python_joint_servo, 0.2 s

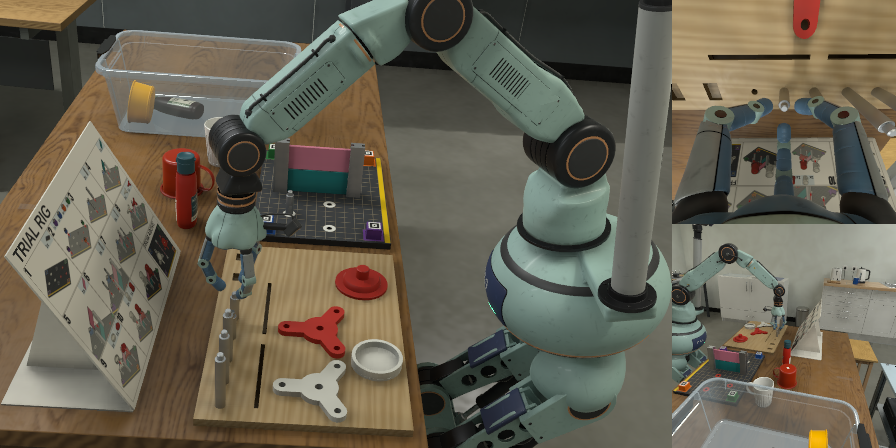R joints -18 36 85 -4 50 -40, 516 175 87, 0 0 -100, 50 87 0, 30, tips 0 -23 146, 20 11 146, -20 11 147. Torso joints 204. Base. Camera 416 1236 862, -5 -85 -52, -100 0 8
arm.servo_j([-0.313, 0.621, 1.486, -0.066, 0.867, -0.694])
arm.gripper.move(0.030)
arm.move_thumb(0.000, -0.023, 0.146)
arm.move_index(0.020, 0.011, 0.146)
arm.move_middle(-0.020, 0.011, 0.147)
torso.move(0.204)
base.move(0.000, 0.000, 0.000)

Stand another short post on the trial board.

arm.servo_j([-0.309, 0.650, 1.491, -0.068, 0.831, -0.695])
